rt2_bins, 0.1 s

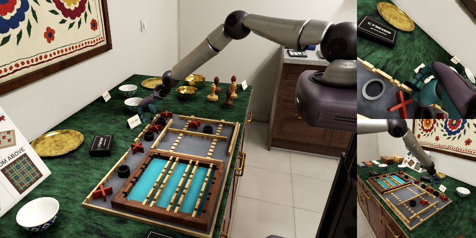R 751 -154 64, 0 0 -100, 100 0 0, 13, tips 15 33 124, 24 62 125, 6 61 125, -10 40 66, -22 39 59. Base. Camera 256 861 643, 28 -84 -46, -95 -32 -1

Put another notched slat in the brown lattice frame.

0 128 129 128 128 128 130 220 128 128 128 128 128 128 128 128 128 128 128 128 128 128 128 128 128 128
